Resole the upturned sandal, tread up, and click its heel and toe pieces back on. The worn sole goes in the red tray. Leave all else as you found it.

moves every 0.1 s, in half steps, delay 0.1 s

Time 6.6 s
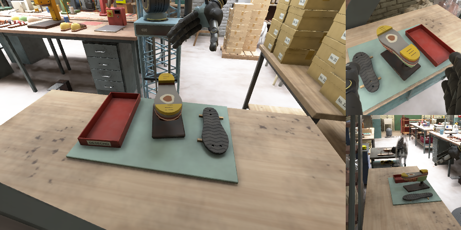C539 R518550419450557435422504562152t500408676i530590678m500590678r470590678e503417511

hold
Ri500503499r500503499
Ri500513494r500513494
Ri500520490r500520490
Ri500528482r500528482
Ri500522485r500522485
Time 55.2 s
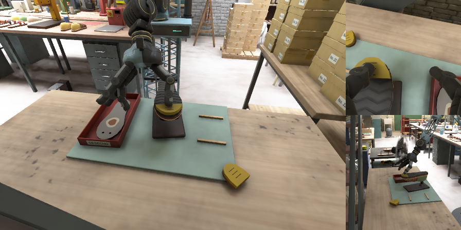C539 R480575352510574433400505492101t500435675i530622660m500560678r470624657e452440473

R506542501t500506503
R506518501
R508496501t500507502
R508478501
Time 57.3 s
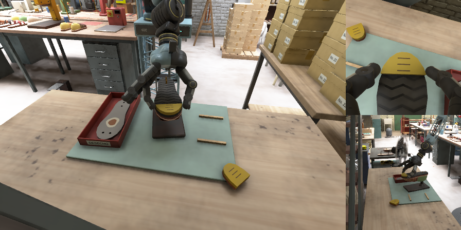C539 R497578355502576435400496492078t500448676i530625657m500550678r470624657e476438473

Rt500504500i500494505m500491499r500494505
Rt500507499i500493506m500486498r500493506
Ri500493506r500492506
Rt500510499i500492506m500485498r500492506
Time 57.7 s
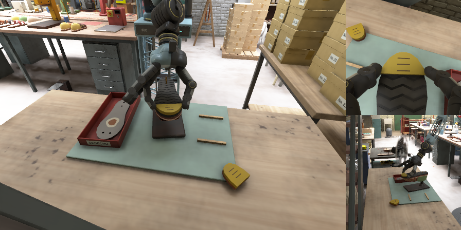C539 R497578355502576435400496492076t500449676i530619661m500548678r470619662e476438473

R501498502i500492506r500492506
R501496502i500492506r500492505
Ri500492505r500492505
Ri500492505r500492505
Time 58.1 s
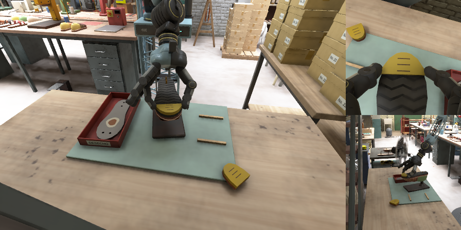C539 R497578355502576435400496492075t500450676i530609669m500548678r470608669e476438473

Rr500492505
Ri500494503r500492505
Rt500505500i500498501m500492500r500498501
Rt500499500i500503499m500499500r500505497
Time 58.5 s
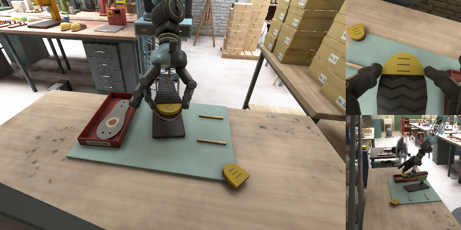C539 R497578355502576435400496492075t500450676i530602673m500548678r470600674e476438473

Rm500501500
Rt500499500
Rt500499500i500501499
Rt500498500i500499500m500501500
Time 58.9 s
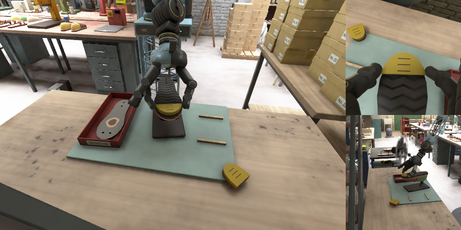C539 R497577355502576435400496492079t500449676i530607671m500551678r470606671e476438473

Rt500495500i500500499m500504500r500501499
Rt500492500i500511492m500509500r500510494
Rt500490500i500514490m500509500r500514490
Rt500493500i500515490m500506500r500514490
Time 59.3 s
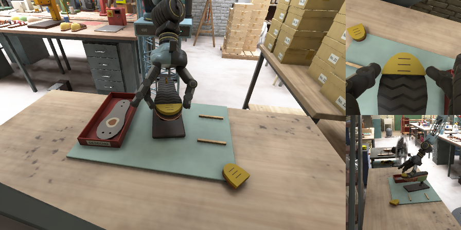C539 R497577355502576435400496492089t500444676i530605672m500556678r470612667e476438473

Ri500516487r500509492
Ri500515488r500506495
hold
Rr500505496
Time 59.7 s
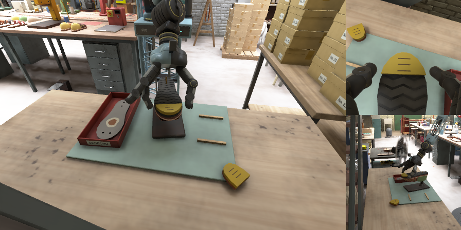C539 R497577355502576435400496492098t500439676i530621660m500560678r470621660e476438473

hold
Rr500502498
hold
R500494500i500501499
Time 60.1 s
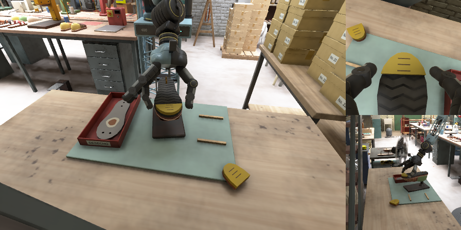C539 R497577355502576435400496492098t500438676i530624658m500560678r470625657e476438473

R500482500
R510470493500498500500
R527464479500492500500
R547470459500486500500t500503500m500497500
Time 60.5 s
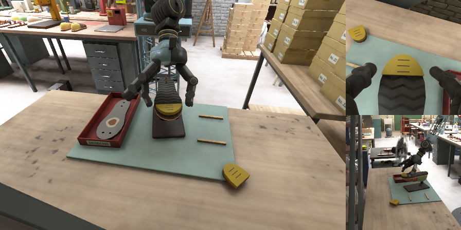C539 R499572354504576435401496489098t500438676i530623658m500560678r470625657e482436476

R567486442503480500500t500507500m500493500
R579508435503476500500t500510500m500490500
R583526434503476500500t500510500m500489500
R573540437501476502500m500495500
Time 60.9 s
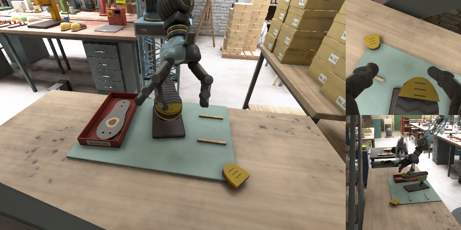C539 R512572343513577437403496476084t500445676i530623658m500553678r470625657e497444471

R571550438501476502500t500503500m500495500
R571560441501476502500t500504500m500496500
R565566443502476499500t500501500i500501499
R562568446502476499500t500505499i500499501m500492499r500496504
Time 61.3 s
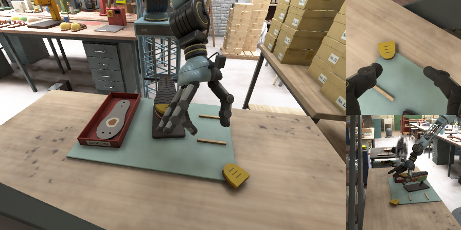C539 R529584329523579443410496458072t500450676i530623659m500546678r470625657e503459460

R559570445500476500500t500502500i500502498m500499500r500500499
R560568450500478500500t500503500i500502498m500496500r500499500
R551562454500480500500t500501500m500503500r500502498
R536550465500484500500i500503497m500502500
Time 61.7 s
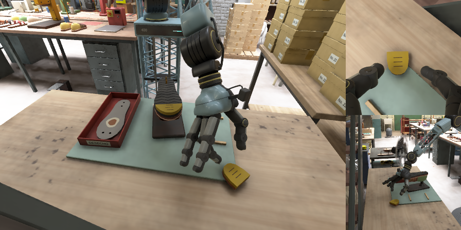C539 R540596320531580448417496445066t500453676i530622659m500542678r470623658e506479450

R520538480
R507522492499498498500
R499508498
hold
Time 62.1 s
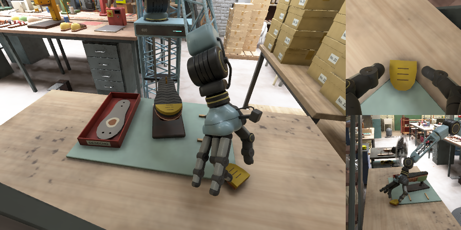C539 R545603316534580450420496440068t500453676i530622659m500544678r470625657e506486447

hold
R499500498
hold
hold
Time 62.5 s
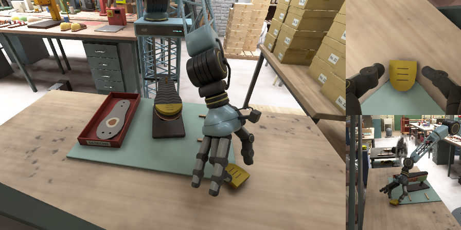C539 R544603316534580450420496440068t500453676i530622659m500544678r470625657e506486447

R500510500
R498520501
R498530501
R500534500
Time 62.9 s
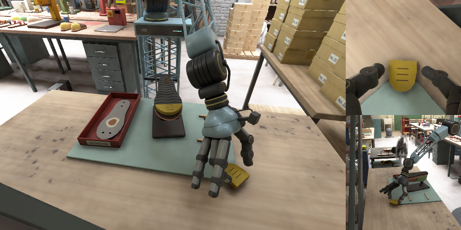C539 R544607316534580450420496440068t500453676i530622659m500544678r470625657e506488446

R500530500e488522487
R500524500e488516491
R500512500
hold
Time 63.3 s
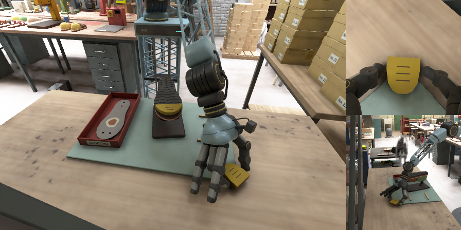C539 R544612316534580450420496440068t500453676i530622659m500544678r470625657e504491444

hold
Rt500502500i500503498m500498500
Rt500505500m500495500
Rt500509500m500491500
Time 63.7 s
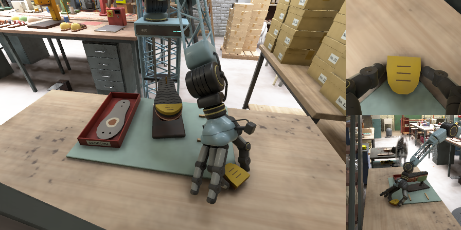C539 R544612316534580450420496440067t500454676i530623658m500544678r470625657e504491444

Rt500511500m500489500
Rt500512500m500489500
Rt500501500i500499501m500496499r500499501
Rt500504498i500494505m500489497r500494505
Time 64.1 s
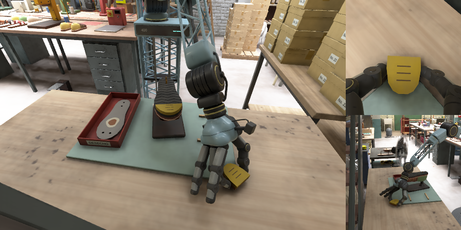C539 R544612316534580450420496440055t500461676i530624657m500539679r470625657e504491445

Rt500507498i500493506m500484496r500493506
Rt500509498i500492506r500492506
R498494501t500511498i500492506m500485497r500492506
R498488501i500492506r500492506
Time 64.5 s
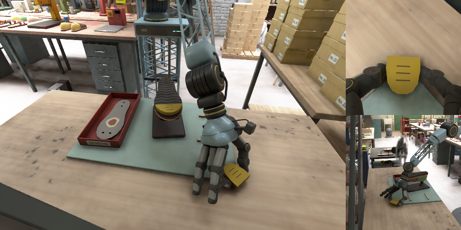C539 R544612316534580450420496440054t500459676i530617663m500537678r470617663e504491445

R500484500i500492505r500492505
R500484500i500492505r500492505
Ri500492505r500492505
Ri500492505r500492505
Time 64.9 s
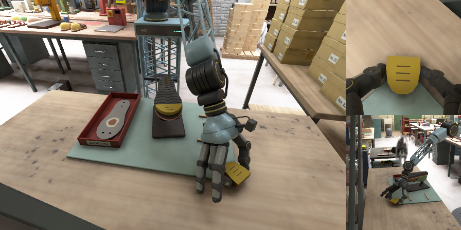C539 R544609316534579450420496440054t500460676i530606670m500537678r470606670e504489445

Ri500492505r500492505
Ri500492504r500492504
R500496500
R498486501
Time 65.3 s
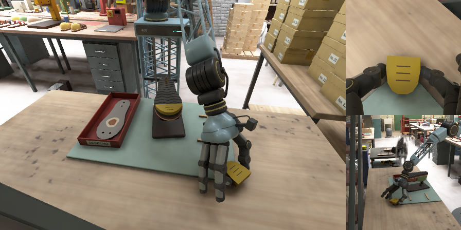C539 R544609316534580450420496440054t500460676i530597675m500537678r470597675e505489445

R496470505i500497501r500497501
R487448522500504500500
R476432538500510500500
R469418551500514500500
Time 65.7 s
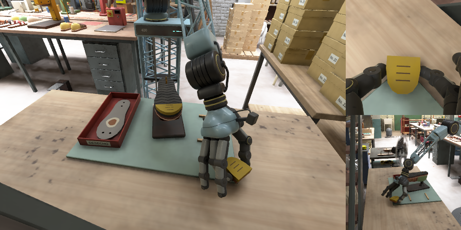C539 R543602319533579449419496442054t500460676i530594676m500537678r470594676e504479449

R465412557501516502500
R465410559503516500500
R463412563503516500500
R455420567503516500500
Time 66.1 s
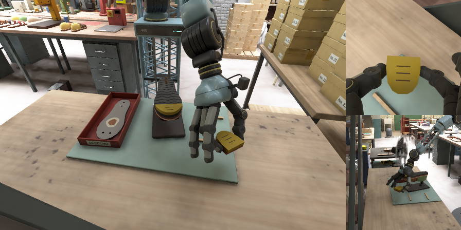C539 R535582332526579445412496453054t500460676i530594676m500537678r470594676e503458461

R453428573501518502500
R449442581501518502500
R445454587503518500500
R442472592503516500500
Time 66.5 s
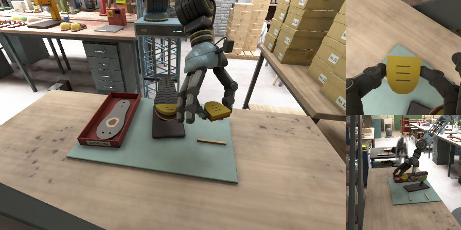C539 R526571346520579443407496462054t500460676i530594676m500537678r470594676e501440475

R440484593503516500500
R438494597503516500500
R438498597503516500500
R436502598503516500500
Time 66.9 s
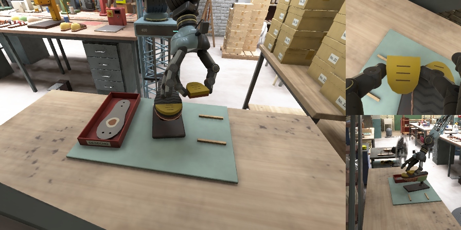C539 R512567368513580441403496474054t500460676i530594676m500537678r470594676e490428487

R438504597503516500500
R438504597503516500500e442464546
R440504596503516500500e452466546
R445506589500514500500e459472541
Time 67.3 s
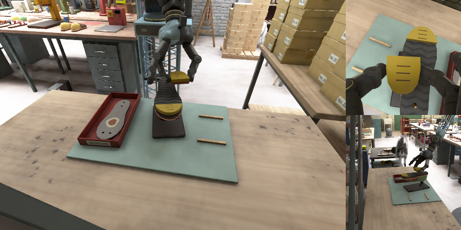C539 R501567385507580441401496484054t500460676i530594676m500537678r470594676e477420496

R452512576500512500500e463482531
R468522547502508499500e466498505
R486528518e474510485
R497522502e487510482
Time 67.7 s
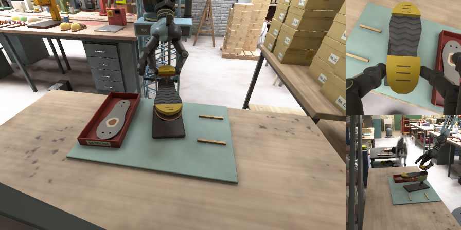C539 R493570398503580440400497491054t500460676i530594676m500537678r470594676e469419498

Re497504492
hold
R500498500
hold
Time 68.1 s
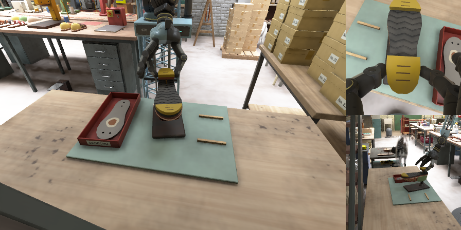C539 R493572398503580441400497491054t500460676i530594676m500537678r470594676e469420497

R500506500501500502500
R500514503
R501520502
R501520502
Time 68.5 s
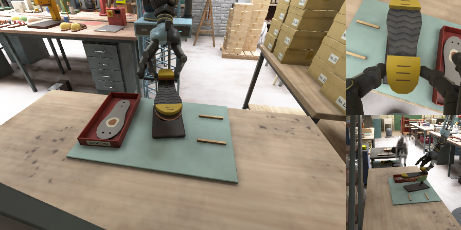C539 R493574398502581441400496491054t500460676i530594676m500537678r470594676e469421495

R498518501
R498516501
hold
hold
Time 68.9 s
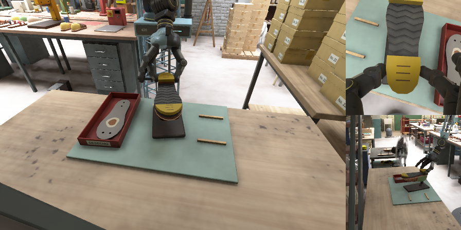C539 R493578398502581441400496491054t500460676i530594676m500537678r470594676e468423493

hold
R500500500t500508499m500489498
Rt500503500m500496500
Rt500499500m500501500
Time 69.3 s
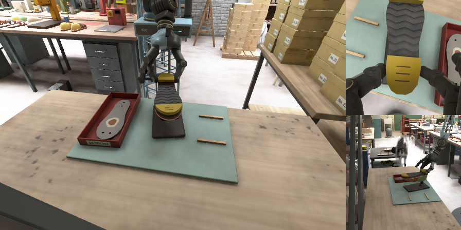C539 R493578398502581441400496491055t500459676i530594676m500537678r470594676e468423492

hold
Rt500499500
Rt500499500m500501500
Rt500497500m500503500
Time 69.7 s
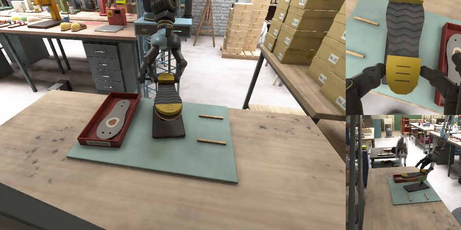C539 R493578398502581441400496491059t500457676i530594676m500539678r470594676e467423492

Rt500493500i500510495m500508500r500510495
Rt500490500i500517491m500510500r500517491
Rt500492500i500517491r500517491
Rt500496500i500516490r500516489
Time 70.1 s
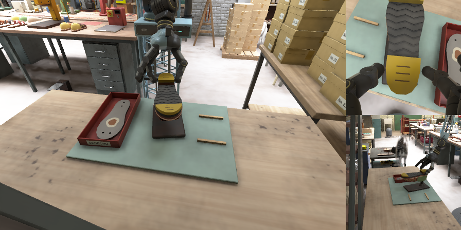C539 R493578398502581441400496491075t500450676i530608669m500548678r470609669e468423492

Ri500515489r500514489
Rr500512491
Ri500507494
Rr500503497
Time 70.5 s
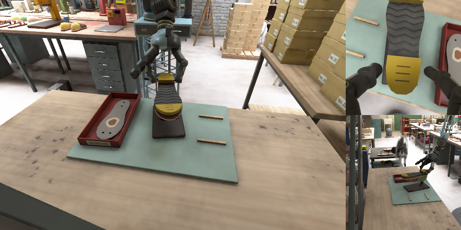C539 R493578398502581441400496491077t500449676i530623659m500549678r470624657e468423492

Ri500502498
Rr500501499
R500496500r500503497
R500480500r500503497
